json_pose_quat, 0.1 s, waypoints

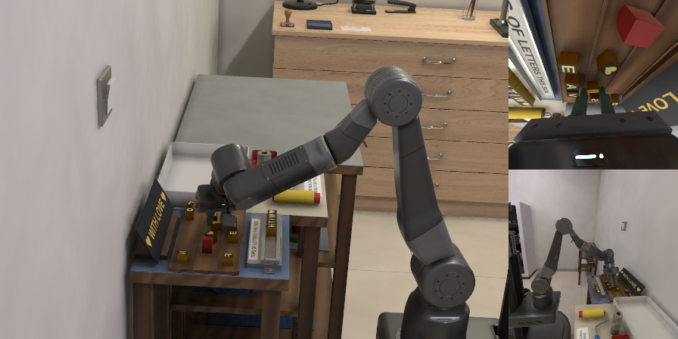R 567 -120 836, 16 -53 -83, 96 29 0, 21. Base. Camera 453 1638 1711, 2 -92 -39, -100 -4 4
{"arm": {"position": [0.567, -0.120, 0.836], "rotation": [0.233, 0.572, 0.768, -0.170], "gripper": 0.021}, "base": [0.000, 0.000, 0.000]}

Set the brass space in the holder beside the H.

{"arm": {"position": [0.564, -0.118, 0.871], "rotation": [0.232, 0.575, 0.765, -0.174], "gripper": 0.013}, "base": [0.000, 0.001, 0.000]}
